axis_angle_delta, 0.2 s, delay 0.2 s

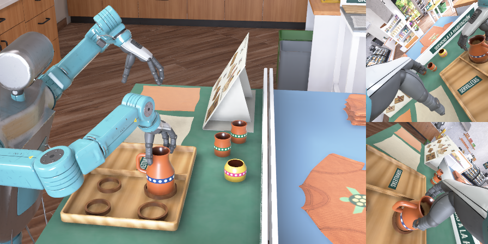R 582 -9 129, 0 0 -100, 43 90 0, 73, tips 15 2 124, 21 90 125, 4 90 125. L 483 229 265, 0 0 -100, -100 0 0, 96, tips 15 12 123, 21 -106 124, 4 -106 125. Base. Camera 851 -1313 866, -14 89 -43, 99 14 -1

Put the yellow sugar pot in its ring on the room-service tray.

right position: -0.1 -0.2 1.5; gripper: 7.2; thumb: 0.0 0.0 0.0; index: 0.0 0.0 0.0; middle: 0.0 0.0 0.0
left position: 1.3 -0.4 -0.7; rotation: -0.55 -0.08 0.83 1.8; gripper: 9.4; thumb: 0.0 -0.4 0.1; index: 0.0 0.5 0.1; middle: 0.0 0.5 0.0
base: 0.0 0.0 0.0
